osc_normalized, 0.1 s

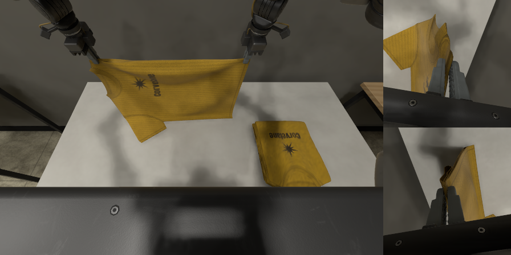R 670 -226 355, 17 0 -99, -99 0 -17, 5. L 670 398 355, 17 0 -98, 98 0 17, 8. Base. Head 0 60. Camera 117 0 749, 50 0 -87, 0 -100 0

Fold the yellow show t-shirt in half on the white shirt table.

[0.002, -0.002, 0.028, 0.000, 0.000, 0.000, 0.88, -0.001, 0.000, 0.028, 0.000, 0.000, 0.000, 0.88, 0.000, 0.000, 0.000, 0.000, 0.000]
